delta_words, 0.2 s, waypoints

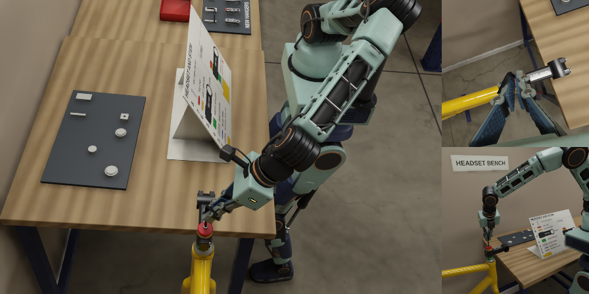R 54 929 620, -51 86 4, 9 1 100, 4. Base. Camera 1167, 6 75 66, 100 -8 0

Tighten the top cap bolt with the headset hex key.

R right 1 down 5 away 1 tipaway 1 cw 2 tipright 1 close 4
